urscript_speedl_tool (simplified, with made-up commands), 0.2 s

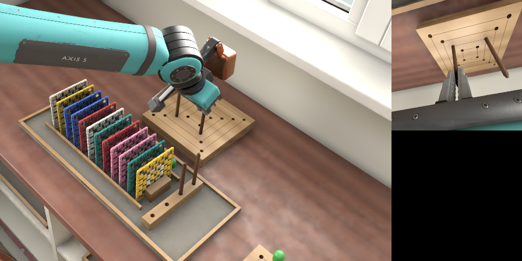R 95 678 769, 34 86 37, -74 0 68, 6. Camera 1593, 8 70 71, 99 -11 0

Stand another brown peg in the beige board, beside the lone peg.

speedl(in_tool([0.001, 0.001, 0.006, 0.00, 0.00, 0.00]), a=5)
rq_move(254)
